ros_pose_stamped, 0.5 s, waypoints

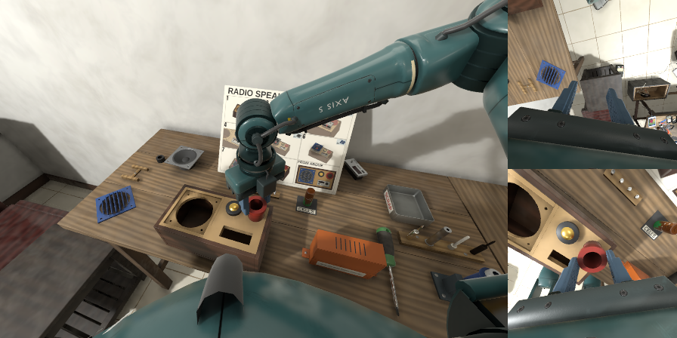R 370 -45 951, 0 -1 -100, 46 -89 1, 48. L 332 441 1064, 0 0 -100, -67 74 0, 52. Base. Head -7 45. Camera 110 -10 1321, 70 -8 -71, -12 -99 0
right_pose: {position: {x: 0.3695, y: -0.0452, z: 0.9506}, orientation: {x: 0.971, y: 0.238, z: 0.000, w: 0.004}}
right_gripper: {position: 0.0480}
left_pose: {position: {x: 0.3321, y: 0.4414, z: 1.0636}, orientation: {x: -0.362, y: 0.932, z: 0.000, w: 0.000}}
left_gripper: {position: 0.0516}
base: {forward: 0.0000, left: 0.0000, turn_left: 0.000}
head: {pan: -0.118, tilt: 0.783}

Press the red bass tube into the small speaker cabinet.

right_pose: {position: {x: 0.3698, y: -0.0455, z: 0.9132}, orientation: {x: 0.971, y: 0.238, z: 0.000, w: 0.004}}
right_gripper: {position: 0.0380}
left_pose: {position: {x: 0.3320, y: 0.4413, z: 1.0637}, orientation: {x: -0.362, y: 0.932, z: 0.000, w: 0.000}}
